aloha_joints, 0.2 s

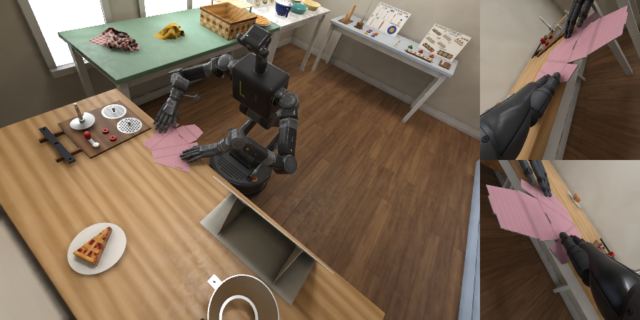R joints 60 49 -37 124 46 -76 22, 546 -188 790, 24 -4 -97, 85 49 19, 29, tips 56 104 74, 26 143 98, 5 153 102, -17 144 98, -39 121 88. L joints 65 35 -39 109 54 -73 -2, 587 110 788, 24 -4 -97, -63 75 -19, 31, tips 55 -104 74, 26 -145 95, 2 -154 101, -17 -145 98, -39 -120 89. Torso joints 120. Base. Camera 1126 597 1676, -58 -32 -75, -64 75 18
[1.132, 0.615, -0.676, 1.904, 0.951, -1.268, -0.034, 0.32, 0.055, -0.104, 0.074, 0.026, -0.145, 0.095, 0.002, -0.154, 0.101, -0.017, -0.145, 0.098, -0.039, -0.120, 0.089, 1.046, 0.864, -0.653, 2.164, 0.799, -1.323, 0.376, 0.30, 0.056, 0.104, 0.074, 0.026, 0.143, 0.098, 0.005, 0.153, 0.102, -0.017, 0.144, 0.098, -0.039, 0.121, 0.088, 0.120, 0.000, 0.000, 0.000]

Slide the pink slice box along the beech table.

[1.121, 0.616, -0.691, 1.959, 0.894, -1.315, 0.052, 0.29, 0.055, -0.104, 0.074, 0.028, -0.142, 0.099, 0.005, -0.152, 0.101, -0.017, -0.145, 0.098, -0.040, -0.122, 0.086, 1.056, 0.856, -0.662, 2.150, 0.803, -1.340, 0.372, 0.27, 0.056, 0.104, 0.074, 0.026, 0.140, 0.101, 0.005, 0.151, 0.104, -0.017, 0.145, 0.098, -0.040, 0.123, 0.085, 0.120, 0.000, 0.000, 0.000]
